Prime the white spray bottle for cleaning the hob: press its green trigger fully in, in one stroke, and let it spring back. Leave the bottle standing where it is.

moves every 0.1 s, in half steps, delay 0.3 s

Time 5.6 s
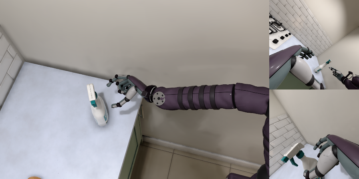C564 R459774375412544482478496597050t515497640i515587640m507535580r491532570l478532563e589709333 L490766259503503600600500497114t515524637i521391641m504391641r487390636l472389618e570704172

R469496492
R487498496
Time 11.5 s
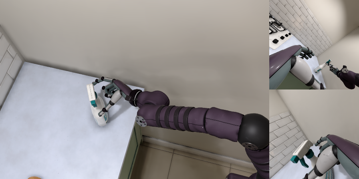C564 R447775372412544482478496598081t515477638i515609639m507536574r491534565l478533558e568709314 L490766259503503600600500497114t515524637i521391641m504391641r487390636l472389618e570704172

R597474519503500492500m500500501
R587470516503500491500
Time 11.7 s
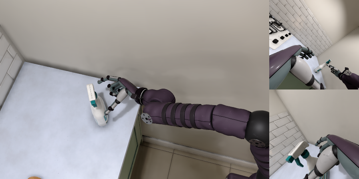C564 R454775374413546482478497598082t515475637i515610640m507535579r491533569l478532562e573707315 L490766259504503600600500496114t515524637i521391641m504391641r487390636l472389618e570704172

R577466515501500492500
R565464513501500492500
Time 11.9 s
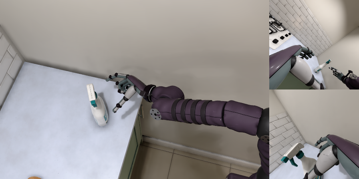C564 R463773376414548483479496598082t515475637i515610640m507535579r491532570l478532562e580705316 L490766259504503600600500496114t515524637i521391641m504391641r487390636l472389618e570704172

R556466510
R538474506
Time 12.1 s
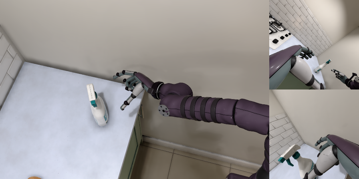C564 R470771378415550484479496598082t515476637i515610640m507535580r491532570l478532562e587703316 L490766259504503600600500496114t515524637i521391641m504391641r487390636l472389618e570704172

hold
hold
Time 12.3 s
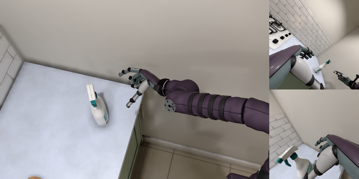C564 R475768379416552484479496598082t515476637i515610640m507535580r491532570l478532562e592702314 L490766259504503600600500496114t515524637i521391641m504391641r487390636l472389618e570704172

hold
hold
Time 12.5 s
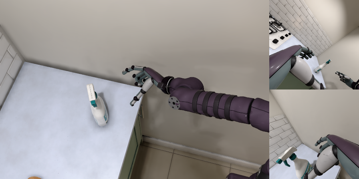C564 R478766379417553484479497598082t515476637i515610640m507535580r491532570l478532562e595701313 L490766259504503600600500496114t515524637i521391641m504391641r487390636l472389618e570704172

hold
hold
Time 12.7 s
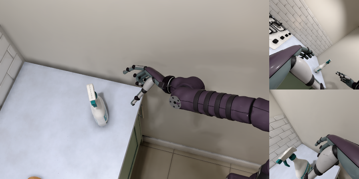C564 R478766379417553484479497598082t515476637i515610640m507535580r491532570l478532562e596701313 L490766259503503600600500497114t515524637i521391641m504391641r487390636l472389618e570704172

hold
hold
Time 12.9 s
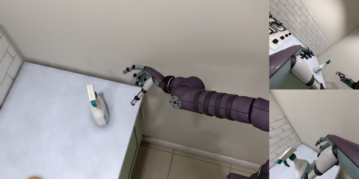C564 R478766379417553484479497598082t515476637i515610640m507535580r491532570l478532562e596701313 L490766259503503600600500497114t515524637i521391641m504391641r487390636l472389618e570704172

hold
hold
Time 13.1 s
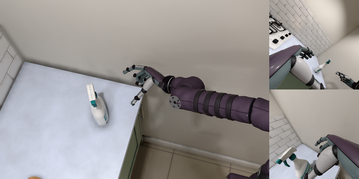C564 R478766379417553484479497598082t515476637i515610640m507535580r491532570l478532562e596701313 L490766259503503600600500497114t515524637i521391641m504391641r487390636l472389618e570704172

hold
hold
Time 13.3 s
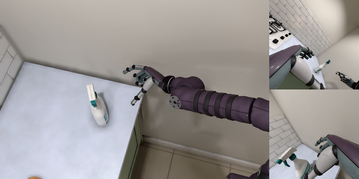C564 R478766379417553484479497598082t515476637i515610640m507535580r491532570l478532562e596701313 L490766259503503600600500497114t515524637i521391641m504391641r487390636l472389618e570704172

done
